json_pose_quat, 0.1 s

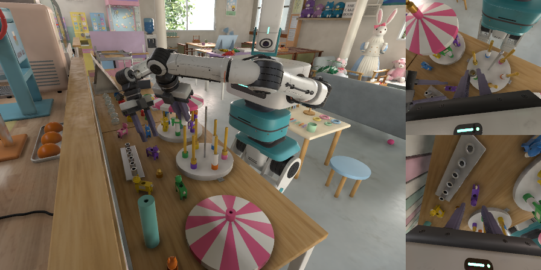R 541 -159 110, -13 39 -91, -95 -31 0, 49. L 437 -47 217, -44 -24 -87, -47 88 0, 21. Base. Camera 826 596 549, -53 -70 -48, -81 59 2
{"right": {"position": [0.541, -0.159, 0.110], "rotation": [0.121, -0.790, 0.577, 0.168], "gripper": 0.049}, "left": {"position": [0.437, -0.047, 0.217], "rotation": [0.251, 0.235, -0.937, 0.064], "gripper": 0.021}, "base": [0.000, 0.000, 0.000]}

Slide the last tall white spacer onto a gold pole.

{"right": {"position": [0.541, -0.159, 0.107]}, "left": {"position": [0.436, -0.047, 0.212], "gripper": 0.000}}
